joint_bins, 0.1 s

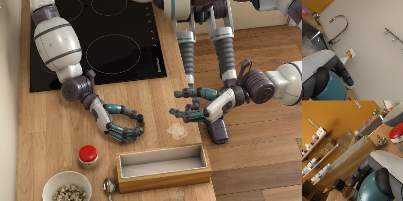R joints 47 111 -45 122 -127 -31 -67, 593 -388 36, 20 95 -25, 98 -21 -1, 33, tips 21 32 153, 30 85 154, 6 85 154. L joints 114 26 -70 107 75 -23 95, 675 -267 234, -38 -92 -12, -93 38 0, 26, tips 21 -26 154, 22 -91 154, 9 -54 93. Torso joints 291. Camera 1590 -457 1418, -62 7 -78, 14 99 -2

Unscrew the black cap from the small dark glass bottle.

128 128 128 128 128 129 128 75 128 127 128 128 128 128 128 128 128 128 128 128 128 128 128 128 57 128 128 128 128 128 128 128 128 128 128
